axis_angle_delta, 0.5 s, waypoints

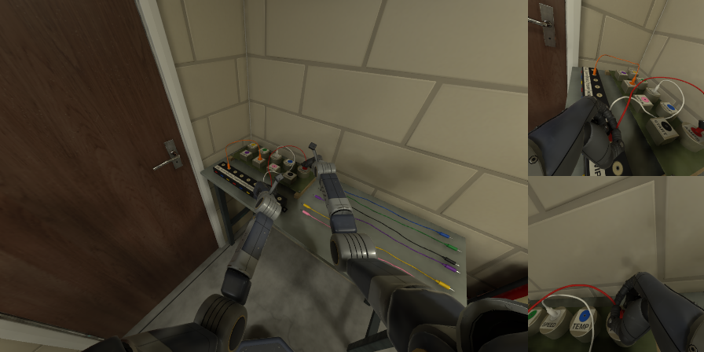R 810 -272 90, 65 45 -61, 58 -82 1, 0, tips 19 38 105, 19 51 107, 7 43 70, -10 40 62, -21 39 56. L 668 -89 65, 56 -56 -61, -71 -71 -1, 0, tips 19 -38 105, 19 -52 108, 7 -44 71, -10 -40 63, -21 -39 57. Base. Camera 111 -7 627, 75 -6 -66, -8 -100 0

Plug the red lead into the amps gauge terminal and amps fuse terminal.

right position: 0.0 0.0 -2.2; rotation: 0.04 1.00 -0.02 1.5; thumb: 0.0 0.8 -0.3; index: 0.2 -0.8 -0.4; middle: 0.0 0.0 -0.5; ring: 0.0 0.1 -0.5; little: 0.0 0.1 -0.3
left position: 0.0 0.2 -2.2; rotation: 0.39 0.91 0.14 1.5; thumb: -0.1 -0.6 -0.2; index: 0.2 0.8 -0.4; middle: 0.0 0.0 -0.5; ring: 0.0 0.0 -0.4; little: 0.1 -0.1 -0.3
base: 0.0 0.0 0.0
